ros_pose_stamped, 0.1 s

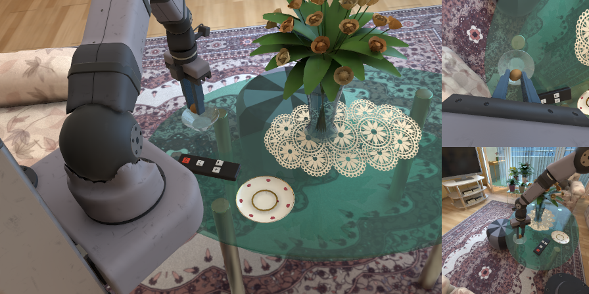R 449 316 593, 0 1 -100, -2 -100 -1, 29. Camera -82 -432 1355, 43 55 -72, 69 -71 -12
pose: {position: {x: 0.4486, y: 0.3162, z: 0.5933}, orientation: {x: -1.000, y: 0.009, z: -0.002, w: 0.004}}
gripper: {position: 0.0288}

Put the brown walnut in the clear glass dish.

pose: {position: {x: 0.4515, y: 0.3151, z: 0.5873}, orientation: {x: -1.000, y: 0.009, z: -0.002, w: 0.004}}
gripper: {position: 0.0000}
